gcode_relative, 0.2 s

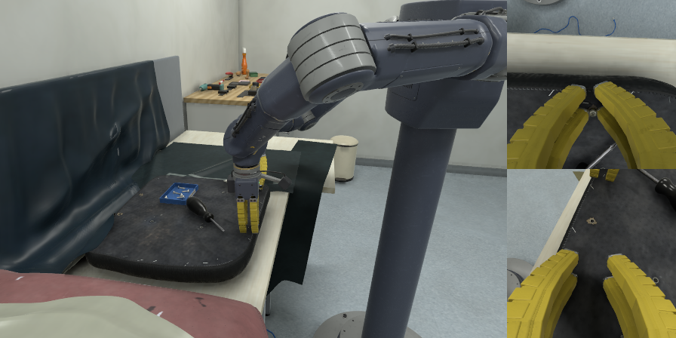R 521 3 95, 1 77 -64, 100 1 2, 31. L 530 207 79, -5 1 -100, 8 100 0, 8. Camera 548 957 563, -3 -92 -39, -100 3 1

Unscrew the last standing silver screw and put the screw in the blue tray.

T1 G91 G1 X0.0 Y0.0 Z0.0 A0.0 B0.0 C0.0 S29.9
T2 G91 G1 X0.5 Y-3.8 Z-0.5 A0.0 B-0.2 C16.3 S7.8
